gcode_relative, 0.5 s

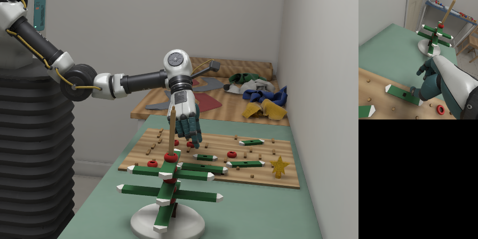R 644 -296 106, 34 -1 -94, -3 -100 0, 21, tips 16 22 124, 16 72 125, 6 44 74, -9 40 66, -21 39 60. Base. Camera 758 -1550 513, -13 95 -27, 99 15 5

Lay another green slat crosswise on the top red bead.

G91 G1 X16.4 Y24.7 Z-50.0 A0.6 B0.0 C0.0 S16.9
M100 (thumb) -1.2 -2.1 0.0
M100 (index) -0.8 0.2 0.1
M100 (middle) 0.0 0.2 1.4
M100 (ring) -1.0 -0.1 -0.1
M100 (little) -0.2 1.1 0.0
